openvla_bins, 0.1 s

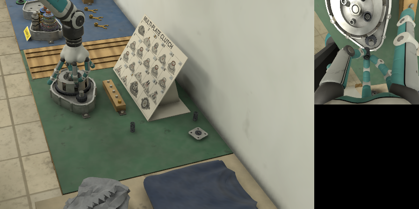R -314 -103 1685, -5 82 58, 67 46 -59, 15, tips 0 -15 145, 100 -33 140, 9 13 146, -9 12 146, -98 -32 142. Base. Camera 1859, 6 -81 -58

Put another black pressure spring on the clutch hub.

121 118 136 128 123 124 0 128 128 128 128 128 128 128 128 128 128 128 128 128 128 128 128 128 128
